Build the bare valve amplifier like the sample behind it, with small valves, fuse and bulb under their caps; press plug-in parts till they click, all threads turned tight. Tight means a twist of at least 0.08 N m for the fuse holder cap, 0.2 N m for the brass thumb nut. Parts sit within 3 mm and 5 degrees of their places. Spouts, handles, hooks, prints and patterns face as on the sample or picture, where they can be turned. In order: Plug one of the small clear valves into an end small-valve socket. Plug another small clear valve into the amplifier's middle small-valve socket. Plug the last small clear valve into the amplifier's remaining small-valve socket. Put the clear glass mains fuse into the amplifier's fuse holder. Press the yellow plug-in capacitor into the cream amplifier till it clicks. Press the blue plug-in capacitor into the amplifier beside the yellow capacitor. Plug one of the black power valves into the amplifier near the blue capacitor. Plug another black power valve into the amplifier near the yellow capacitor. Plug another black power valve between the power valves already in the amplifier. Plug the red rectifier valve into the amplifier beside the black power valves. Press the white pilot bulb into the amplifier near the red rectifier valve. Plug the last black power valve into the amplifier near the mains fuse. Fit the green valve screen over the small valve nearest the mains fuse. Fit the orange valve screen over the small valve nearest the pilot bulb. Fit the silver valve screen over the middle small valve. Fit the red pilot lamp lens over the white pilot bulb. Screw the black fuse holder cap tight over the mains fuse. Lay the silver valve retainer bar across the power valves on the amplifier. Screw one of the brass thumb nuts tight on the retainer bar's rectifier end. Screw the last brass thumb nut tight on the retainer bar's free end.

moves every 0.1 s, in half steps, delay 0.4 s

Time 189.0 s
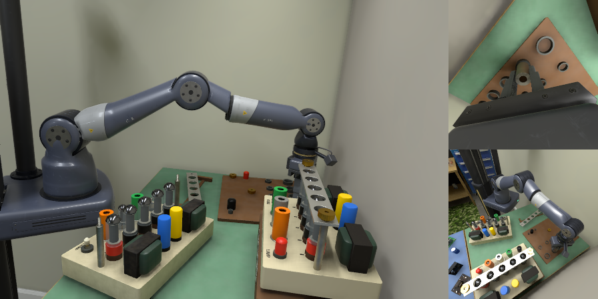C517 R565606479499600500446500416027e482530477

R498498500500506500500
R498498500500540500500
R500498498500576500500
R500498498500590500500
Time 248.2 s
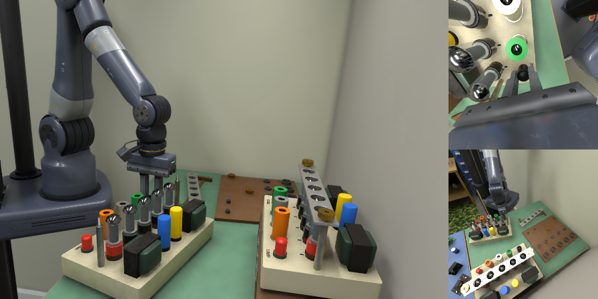C517 R464598444500600500408500539023e414475468

R500500500500598500500
R500500500500560500500
R500500500500524500500
R498500502500506500504
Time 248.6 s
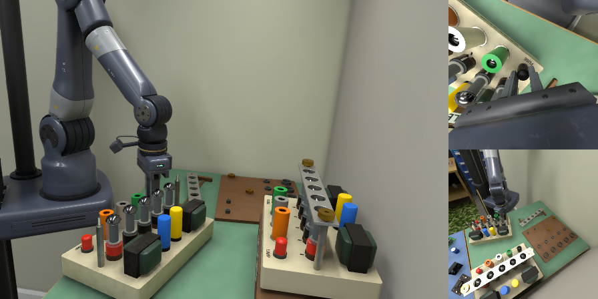C517 R464598444500600500461500592025e414475468

hold
hold
hold
hold
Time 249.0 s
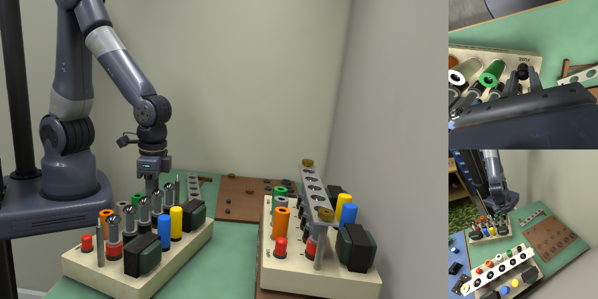C517 R464598444500600500506500600024e414475468

R498500500500516500500
R498500500500528500500
R500500502500522500500
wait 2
R500500500500502500516
